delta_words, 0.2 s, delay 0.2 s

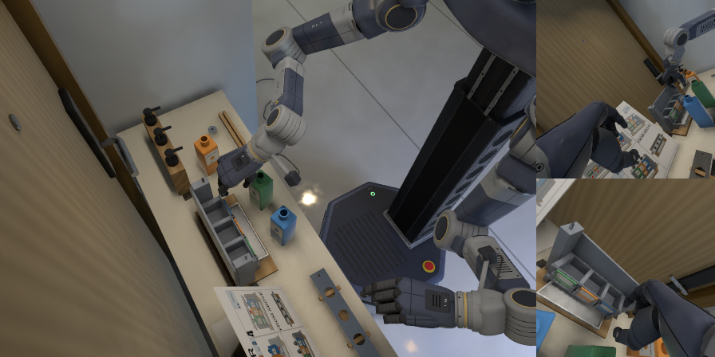R -88 912 495, -10 99 12, -90 -4 -44, 24, tips 15 20 125, 15 74 125, 6 44 74, -10 40 66, -21 39 59. L 195 803 201, -56 82 11, 80 57 -15, 26, tips 15 -19 124, 15 -75 125, 6 -43 74, -10 -41 66, -21 -39 60. Base. Camera 1058, -1 87 50, 100 1 0

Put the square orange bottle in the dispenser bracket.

R left 39 up 17 away 79 tipaway 15 ccw 1 tipleft 6 open 1t500500500i500500500m500500500r500500500l500500500 L right 0 open 1t500500500i500500500m500500500r500500500l500500500 B500500500
